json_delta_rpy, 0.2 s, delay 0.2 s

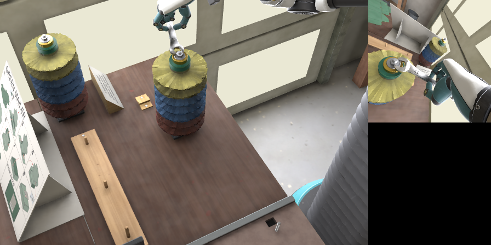R 522 -539 319, 8 0 -100, 96 -28 7, 4, tips 18 35 105, 18 61 109, 7 45 63, -10 43 56, -22 42 51. Base. Camera 932 380 1242, -26 -53 -81, -90 44 0

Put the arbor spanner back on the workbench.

{"arm": {"grip": 0.00, "index": {"index_x": -0.3, "index_y": 1.4, "index_z": 1.2}}}
